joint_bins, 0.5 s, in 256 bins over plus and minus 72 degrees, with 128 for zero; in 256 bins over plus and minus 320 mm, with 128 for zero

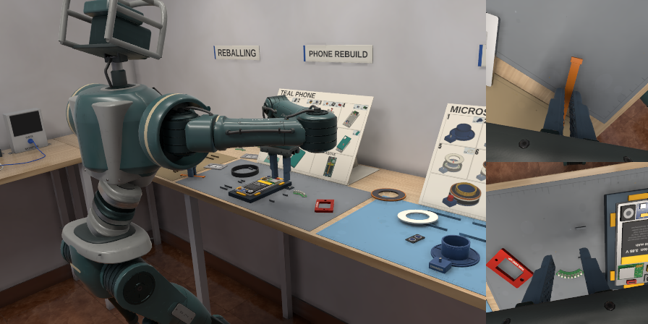R joints 87 54 -88 119 -91 91 59, 395 -205 908, 0 0 -100, -9 100 0, 34. L joints 82 58 -96 122 -101 81 -2, 370 220 836, 0 0 -100, -92 -38 0, 9. Torso joints 347. Base. Camera -542 -1112 1380, 63 72 -31, 73 -67 -8

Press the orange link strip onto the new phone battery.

127 142 129 127 128 128 115 79 136 125 136 130 139 138 139 0 128 128 128 128
